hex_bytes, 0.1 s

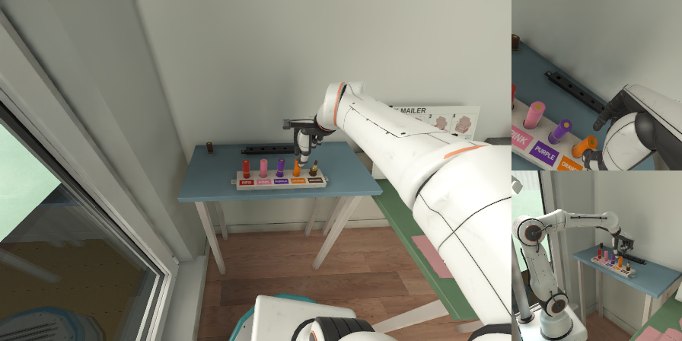R 157 407 521, -1 100 5, -4 -5 100, 23, tips 21 35 176, 22 97 178, 9 62 104, -14 57 93, -31 57 82. Base. Camera 515, 0 67 74, 100 0 0

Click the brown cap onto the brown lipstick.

8BE8517D57FD81D84ED558008008008008008008008008008008008007FF7F4809800800800
